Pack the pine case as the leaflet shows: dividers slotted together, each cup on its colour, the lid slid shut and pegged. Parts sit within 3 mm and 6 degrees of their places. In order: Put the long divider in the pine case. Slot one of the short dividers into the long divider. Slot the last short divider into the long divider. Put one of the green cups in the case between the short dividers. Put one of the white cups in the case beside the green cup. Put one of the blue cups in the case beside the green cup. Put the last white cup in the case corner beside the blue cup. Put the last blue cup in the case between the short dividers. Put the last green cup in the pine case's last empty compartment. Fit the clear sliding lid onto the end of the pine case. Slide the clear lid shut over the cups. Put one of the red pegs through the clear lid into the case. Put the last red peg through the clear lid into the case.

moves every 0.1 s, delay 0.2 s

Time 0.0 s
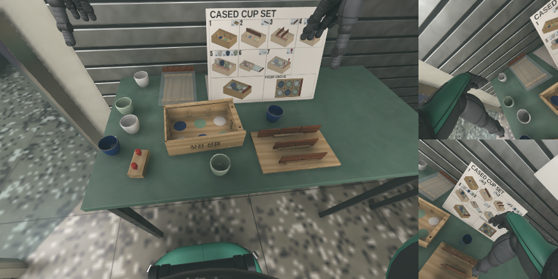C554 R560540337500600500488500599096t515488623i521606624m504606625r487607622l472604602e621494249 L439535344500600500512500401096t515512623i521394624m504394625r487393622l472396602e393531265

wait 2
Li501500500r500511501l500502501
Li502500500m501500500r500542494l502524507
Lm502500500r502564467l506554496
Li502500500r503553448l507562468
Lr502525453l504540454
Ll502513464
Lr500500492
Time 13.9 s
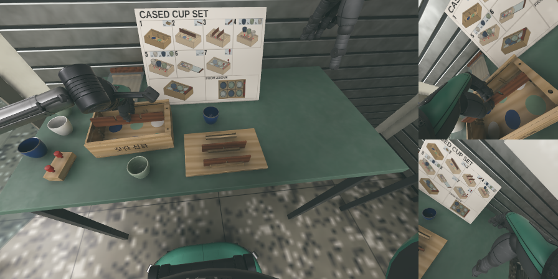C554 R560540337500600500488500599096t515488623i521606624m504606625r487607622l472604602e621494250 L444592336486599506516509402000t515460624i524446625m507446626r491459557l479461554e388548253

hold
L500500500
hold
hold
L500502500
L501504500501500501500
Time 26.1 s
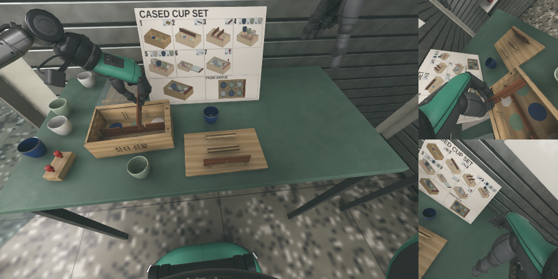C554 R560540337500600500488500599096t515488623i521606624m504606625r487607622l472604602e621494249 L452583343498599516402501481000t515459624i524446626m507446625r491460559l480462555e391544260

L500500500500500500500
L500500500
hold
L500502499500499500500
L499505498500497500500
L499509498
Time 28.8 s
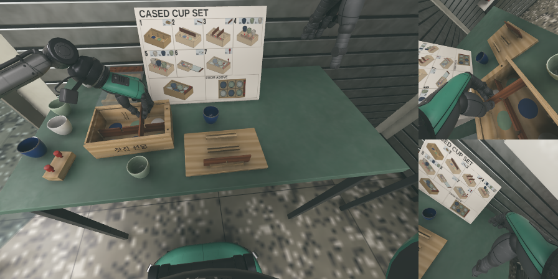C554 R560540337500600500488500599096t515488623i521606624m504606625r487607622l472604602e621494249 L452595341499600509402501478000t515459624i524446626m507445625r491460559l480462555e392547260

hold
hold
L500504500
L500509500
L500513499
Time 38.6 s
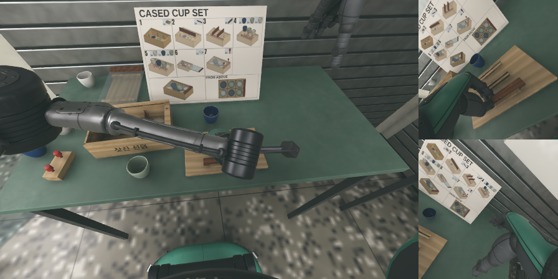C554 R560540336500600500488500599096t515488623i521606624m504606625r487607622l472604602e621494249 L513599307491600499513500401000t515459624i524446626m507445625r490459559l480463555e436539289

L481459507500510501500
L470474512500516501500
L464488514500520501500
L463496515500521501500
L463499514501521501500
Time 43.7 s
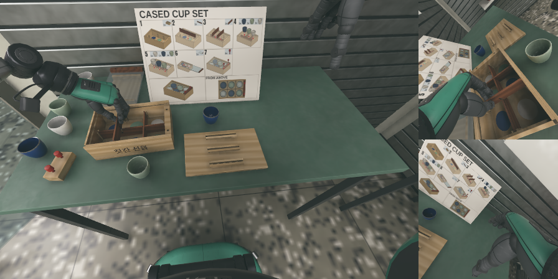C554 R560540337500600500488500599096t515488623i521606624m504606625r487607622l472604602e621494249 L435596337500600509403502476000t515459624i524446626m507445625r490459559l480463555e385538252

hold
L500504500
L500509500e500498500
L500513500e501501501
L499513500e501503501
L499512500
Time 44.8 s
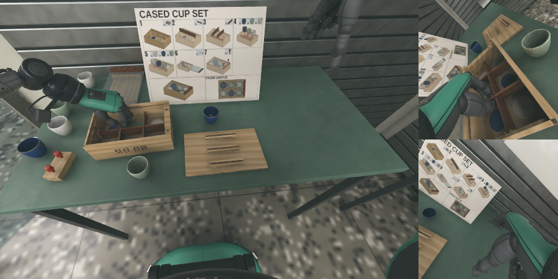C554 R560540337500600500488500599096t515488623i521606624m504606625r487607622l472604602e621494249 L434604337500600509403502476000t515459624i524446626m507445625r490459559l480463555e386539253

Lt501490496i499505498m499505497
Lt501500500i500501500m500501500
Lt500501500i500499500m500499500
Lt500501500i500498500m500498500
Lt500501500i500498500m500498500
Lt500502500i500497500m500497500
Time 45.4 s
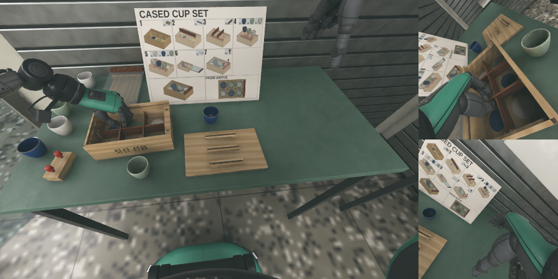C554 R560540337500600500488500599096t515488623i521606624m504606625r487607622l472604602e621494250 L434603337500600509403502476002t515461625i525445626m507444625r490459559l480463555e386539253

Lt500506500i499495500m500495500r500500502l500500501
Lt500505500m500497500r500501504
Li499497499m499499500r500501504l499498503
Li500500499r500500504
L500495500r500499503l500499502
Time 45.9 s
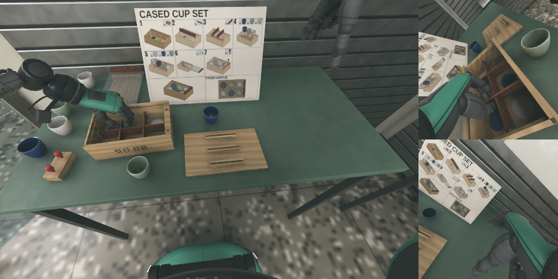C554 R560540337500600500488500599096t515488623i521606624m504606625r487607622l472604602e621494250 L434604337500600509403502476012t515466625i524440626m507439625r490460561l479463556e386539253

L500488500r500500502
L500479500r500500502l501500501
L500474500
L500477500
L500487500
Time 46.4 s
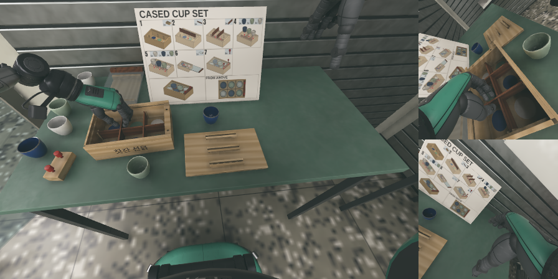C554 R560540337500600500488500599096t515488623i521606624m504606625r487607622l472604602e621494249 L434598337500600509403502476012t515467625i524440625m506440625r490460565l479461559e385537252

hold
hold
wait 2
L496487501501498500500t500502500i500497500m500498500
L489476503501496499500t500505500i500494500m500494500
L474475506501491498500m500495500
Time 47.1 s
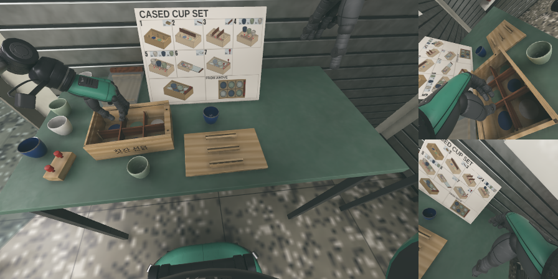C554 R560540337500600500488500599096t515488623i521606624m504606625r487607622l472604602e621494249 L434593337500600509403502476012t515467625i524440625m506440625r490459566l479461559e385536252

L459485509500487496500e494494488
L449493512501484495500i500499500e494496487
L447497513501483495500
L448500512501482495500
L448500512501482495500
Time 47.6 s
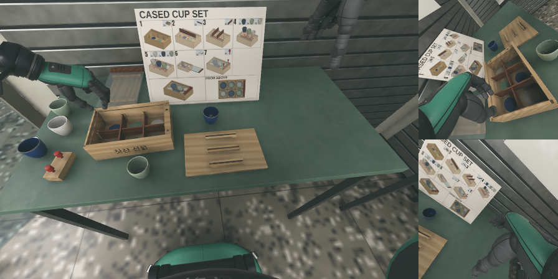C554 R560541337500600500488500599096t515488623i521606624m504606625r487607622l472604602e621494250 L417585341504599511410508458023t515472625i524434625m506435625r490459566l479461559e382534246

L447500512502482495500
L447499512502482495500
L447500512502482495500
L449501513501483495500e504500507
L452507512501484496500
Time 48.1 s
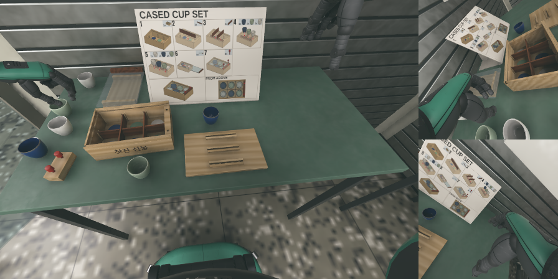C554 R560541337500600500488500599096t515488623i521606624m504606625r487607622l472604602e621494250 L391585347510598515428517432023t515472625i524434625m506434625r490459566l479461559e382536245

L458512510501486497500
L473520506501491498500
L488521503
L498515501500499500500
hold
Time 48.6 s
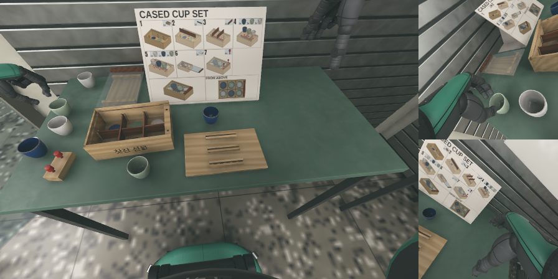C554 R560540337500600500488500599096t515488623i521606624m504606625r487607622l472604602e621494249 L371591352513597519446523419023t515472625i524434625m506434625r490459566l479461559e385539251

hold
hold
hold
L501502500t500494500i500504500m500505500
L502505499
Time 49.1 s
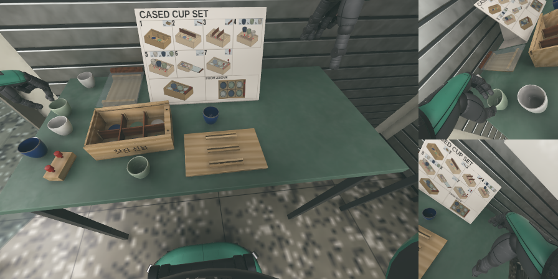C554 R560540337500600500488500599096t515488623i521606624m504606625r487607622l472604602e621494250 L371593352512597519447522418023t515472625i524434625m506434625r490459566l479461559e385540251

L502509499t500494500i500504500m500505500
L501510499t500494500i500505500m500505500
L501513500t500495500m500505500
L500515500t500495500i500505500m500505500
L500511500t500494500i500505500m500505500
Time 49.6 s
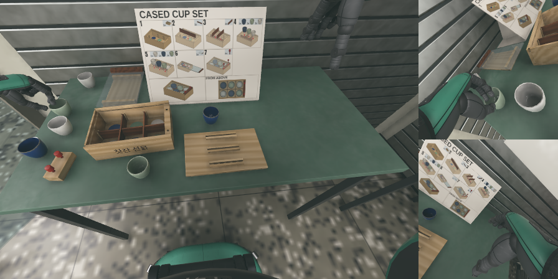C554 R560540337500600500488500599096t515488623i521606624m504606625r487607622l472604602e621494250 L372598352512597519447523418007t515463625i524441625m506442625r490459566l479461559e385541251

Li500505500m500505500
Lt500497500i500505500m500503500
Lt500497499m500501499
L500501500t501489496i499504498m500504497r500500499l500500499
Lt502480492i498506497m499508496r500500497l500500498
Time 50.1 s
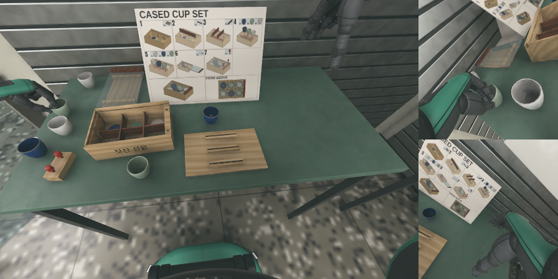C554 R560540337500600500488500599096t515488623i521606624m504606625r487607622l472604602e621494250 L372600352512597519447523418000t515461626i524446626m506446626r490459566l479461559e386543252

Lt503476489i497509495m499511494l501500497
Lt503478490r500500497
Lt502482493i498509497m499511495r500500497l501499497
Lt502485495i499507498m499509496
Lr500500497l500500498
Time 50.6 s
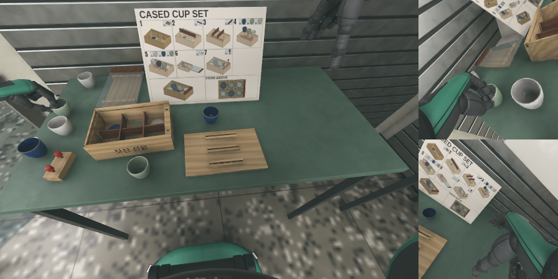C554 R560540337500600500488500599096t515488623i521606624m504606625r487607622l472604602e621494250 L372601352512597519447522418000t515458624i524445625m507446625r490459562l480461556e386543252

Ll501502500
Lt502484494i498507497
Lm499508496
Ll501501501
hold
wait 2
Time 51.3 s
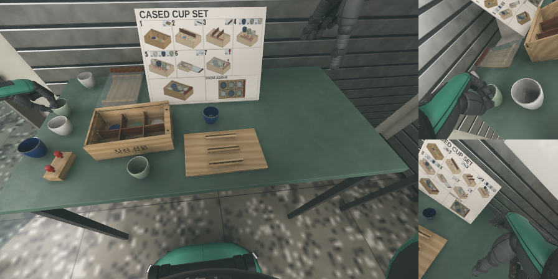C554 R560540337500600500488500599096t515488623i521606624m504606625r487607622l472604602e621494250 L372601352512597519447522418000t515458625i524445625m506446626r491460560l480463555e386543252

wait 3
L500484500
L500466500
L502449500e492478489
L506445498e492477487
L521453494501500500500e489481478
L538467491
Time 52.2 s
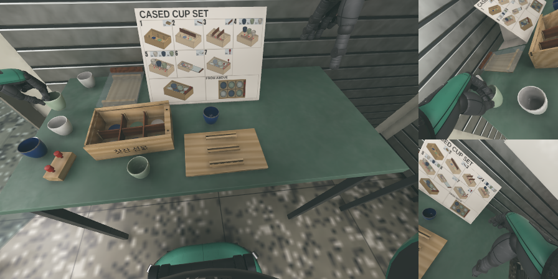C554 R560540337500600500488500599096t515488623i521606624m504606625r487607622l472604602e621494249 L372587352512597519447522418000t515458625i524445625m506446626r491460560l480463555e383536248

L552483488501500499500
L557494487
L559499486501501499500
L559500486501501499500
L559500486501501498500
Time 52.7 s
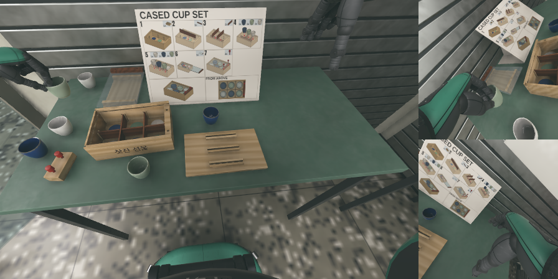C554 R560541337500600500488500599096t515488623i521606624m504606625r487607622l472604602e621494250 L394575347512597520447524418000t515458625i524445625m506446626r491460560l480463555e378532235

L559500486
L559500486501501499500
L558501486e499497499
L553510487501500499500e501498505
L545520490501500499500
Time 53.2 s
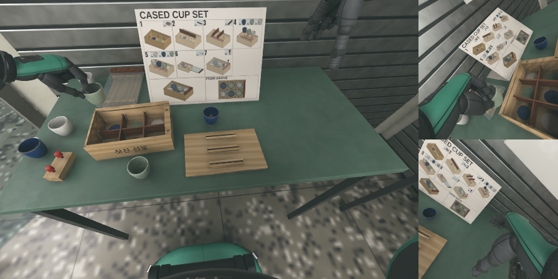C554 R560541337500600500488500599096t515488623i521606624m504606625r487607622l472604602e621494250 L423576341513597522446526420000t515458625i524445625m506446626r491460560l480463555e378532232

L529528493
L513528496
L502518499
L500507500
L500500500
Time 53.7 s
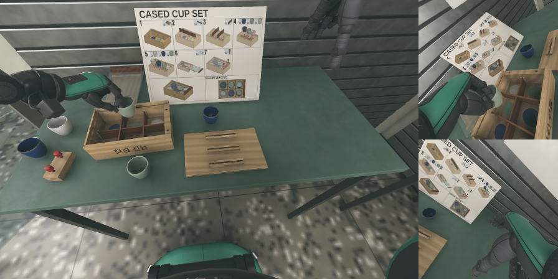C554 R560540337500600500488500599096t515488623i521606624m504606625r487607622l472604602e621494249 L439586337514596523447527420000t515458625i524445625m506446626r491460560l480463555e378533235

hold
hold
L501505500500497499500
L501512500500495498500
L502519499500496499500
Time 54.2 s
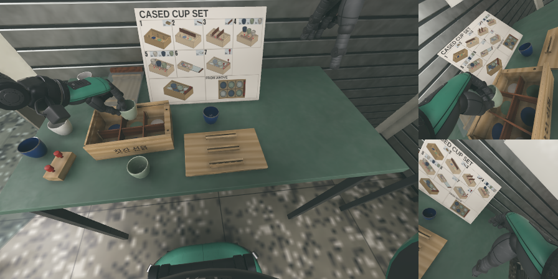C554 R560540337500600500488500599096t515488623i521606624m504606625r487607622l472604602e621494249 L439587337514596523447527420000t515458625i524445625m506446626r491460560l480463555e378533235

L501520499
L500519500
L499517500
L500512500
L500507499
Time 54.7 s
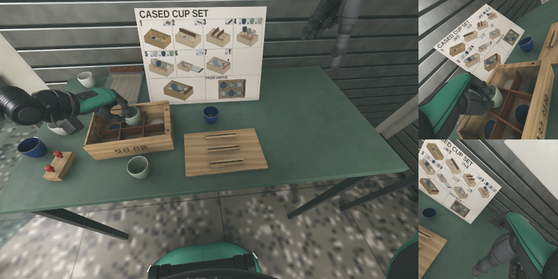C554 R560540337500600500488500599096t515488623i521606624m504606625r487607622l472604602e621494249 L439596337514596524451528418000t515458625i524445625m506446626r491460560l480463555e379536236

L500503500
hold
hold
hold
Lt501492497i499504498m500504498l500500501
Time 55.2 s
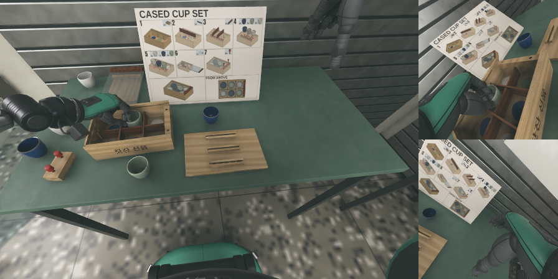C554 R560540337500600500488500599096t515488623i521606624m504606625r487607622l472604602e621494250 L439599337514596524451528418000t515458625i524445625m506446626r491460560l480463555e379537236

Lt500501500i500501500m500501500l500500501
Li500499500m500499500l501500500
Lt500501500i500498500m500498500l501500500
Lt500501500i500497500m500497500
Lt500502500i500497500m500497500
Lt500507499i500494500m500494499r500500502l500499501
Li500496500m500496500r500501503l499499502
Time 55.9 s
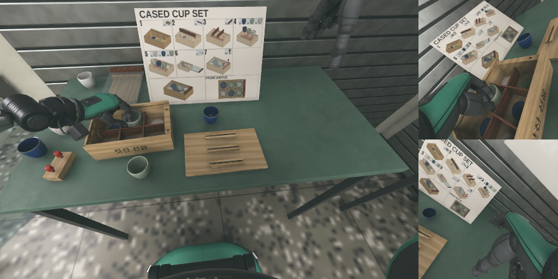C554 R560540337500600500488500599096t515488623i521606624m504606625r487607622l472604602e621494250 L439599337514596524451528418003t515461625i524443625m506443626r491460559l480463556e379536236

Lt500504500i500499500m500498500r500502503
Lr500500502
L500496499r500500502l500499501
L500489499
L500482500t501501500r500500502l500499501
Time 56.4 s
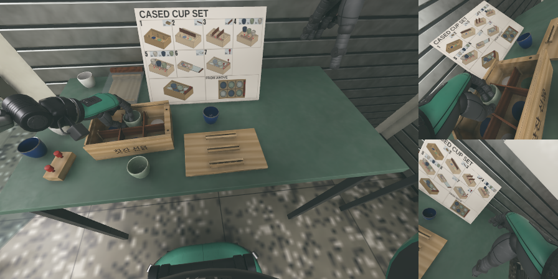C554 R560540337500600500488500599096t515488623i521606624m504606625r487607622l472604602e621494249 L439599337514596524451528418012t515466625i524439625m506439626r491461563l479462558e379536236

L500477500
L500480500r499500502l500500501
L500489500r499499501l500500501
L500497500
hold
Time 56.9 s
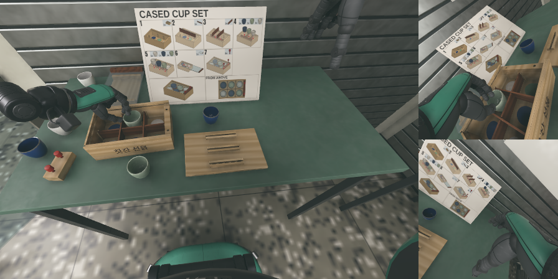C554 R560540337500600500488500599096t515488623i521606624m504606625r487607622l472604602e621494250 L439590337514596524451528418013t515467625i524440625m506439626r490461565l479461559e378535235

hold
L494489506500497500500t500505500i500495500m500495500
L486481513500493500500
L475483524500487500500i500495500
L468494532499483500500e504496515
L463499538499481500500
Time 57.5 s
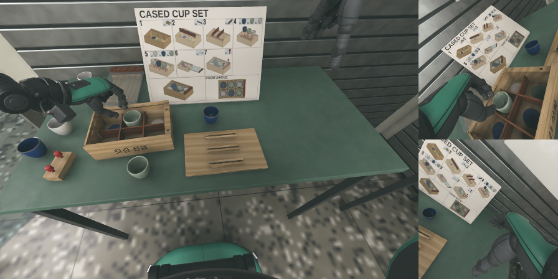C554 R560540337500600500488500599096t515488623i521606624m504606625r487607622l472604602e621494250 L436586340513596525456528415021t515471625i524436625m506435626r490460566l478461560e379534236

L461500539499480500500
L461500538499480500500
L461500538499480501500
L462499538499480501500
L462500538499480501500
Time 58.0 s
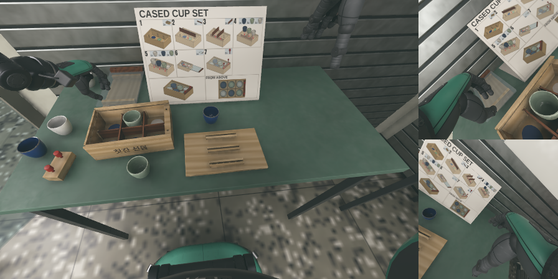C554 R560540337500600500488500599096t515488623i521606624m504606625r487607622l472604602e621494249 L417585359505597525486526404023t515472625i524434625m506434626r490460566l478461560e382534246

L461500539499480501500
L461500539499480501500e520500532
L461500539500480501500e524499534
L462500538500480501500
L465505536499481501500
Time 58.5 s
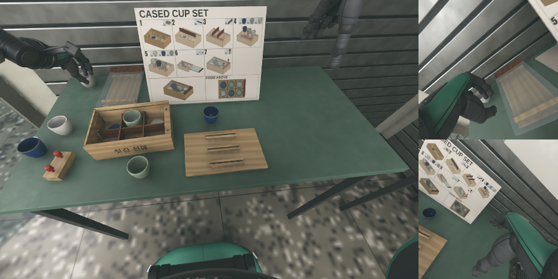C554 R560540337500600500488500599096t515488623i521606624m504606625r487607622l472604602e621494249 L397585378497597523519523405023t515472625i524434625m506434626r490460566l478461560e391534262

L469511532499483501500
L478518522500488501500
L489522511
L496518503
L498508501500499501500
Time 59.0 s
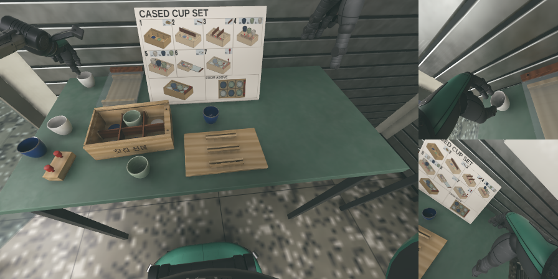C554 R560540337500600500488500599096t515488623i521606624m504606625r487607622l472604602e621494249 L382590392491598520544522413023t515472625i524434625m506434626r490460566l478461560e408538277

L499501500
hold
hold
L503503501501500501500t500494500i500504500m500505500
L506506501501501501500i500505500m500506500
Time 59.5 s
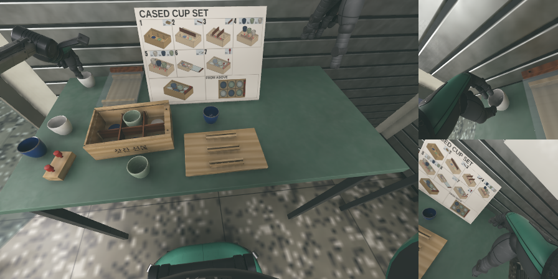C554 R560540337500600500488500599096t515488623i521606624m504606625r487607622l472604602e621494249 L381593393490598520545522413023t515472625i524434625m506434626r490460566l478461560e409539279

L506509500t500494500i500505500
L503510500t500495500i500505500m500506500
L501513500t500495500i500505500m500506500
L500514500t500495500i500505500m500506500
L499511500t500495500i500506500m500506500
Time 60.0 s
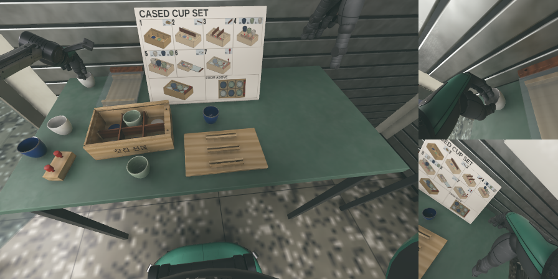C554 R560540337500600500488500599096t515488623i521606624m504606625r487607622l472604602e621494249 L383597393489597521544523413009t515464625i524440626m506442626r490460566l478461560e411542279

Lt500497499i500502499m500502499
Lt501491496i499503498m500504497r500500499l501500499
Lt502484494i498505498m500506496r500500497l501500497
Lt502482492i498507497m499508495
Lt501483493r500500497
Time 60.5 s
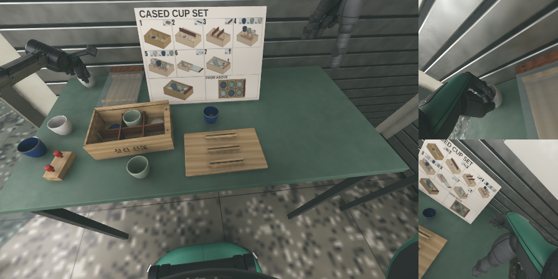C554 R560540337500600500488500599096t515488623i521606624m504606625r487607622l472604602e621494250 L383601393490597521544523413001t515461624i524444625m506446625r490460565l479461559e412543280

Li499507497m499509495r500500497l501499497
hold
Lt501483493i499508497r500500497
Lm499510495r500499497l500500498
Lt501482493l500500498
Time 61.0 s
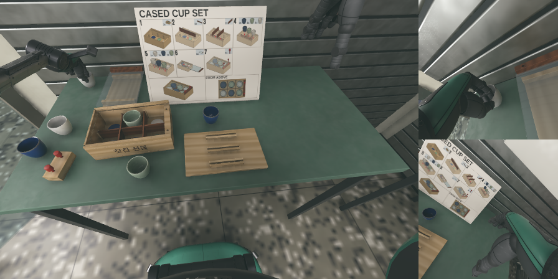C554 R560540337500600500488500599096t515488623i521606624m504606625r487607622l472604602e621494249 L383601393489597521544523413000t516459624i523445625m506446625r490460561l479460555e412543280

Ll501502500
Lr500500499
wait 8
L500484499
L500467499
L501450499
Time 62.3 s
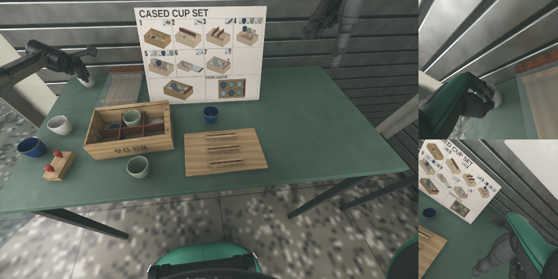C554 R560540337500600500488500599096t515488623i521606624m504606625r487607622l472604602e621494249 L383601393489597520544523413000t515459624i523445625m505446625r490459558l480462554e411542279

L505446496500502500500e483474491
L516452488500507500500e473475481
L529465478500512500500
L540484469500516500500
L545493466501519499500
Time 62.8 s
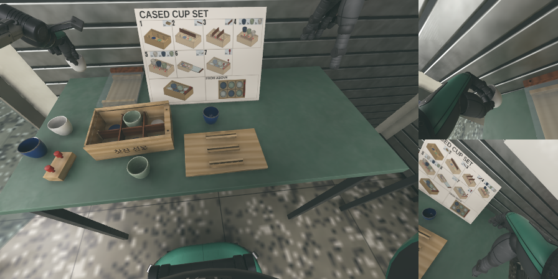C554 R560540337500600500488500599096t515488623i521606624m504606625r487607622l472604602e621494250 L387578390490597522538524411000t515459624i523445625m505446625r490459558l480462554e399532271

L547500464501521499500
L548501464500521499500
L548501464500520499500e484498476
L548501465500520499500
L548501465501521499500
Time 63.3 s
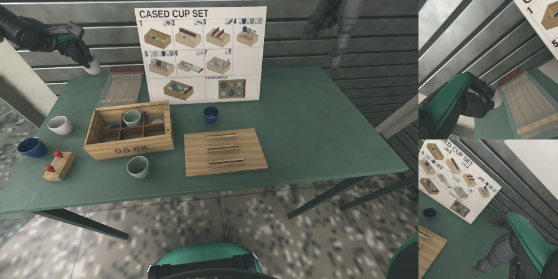C554 R560540337500600500488500599096t515488623i521606624m504606625r487607622l472604602e621494249 L410575374497597525508525404000t515459624i523445625m505446625r490459558l480462554e387531256

L548501465501521499500
L548501465500521499500
L548500465500521500500
L548501465500521500500
L547503465501520499500e497500493
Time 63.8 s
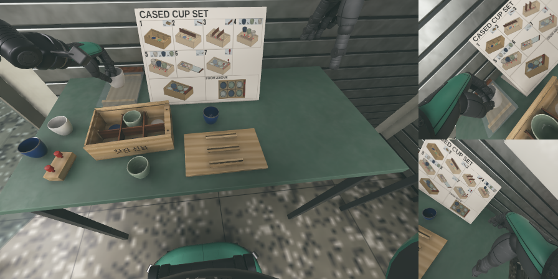C554 R560540337500600500488500599096t515488623i521606624m504606625r487607622l472604602e621494250 L434575357507596526475527407000t515459624i523445625m505446625r490459558l480462554e382532247

L543512469501518499500e498501496
L536522474500516499500
L523529483500510500500
L510527493500505499500
L503518498
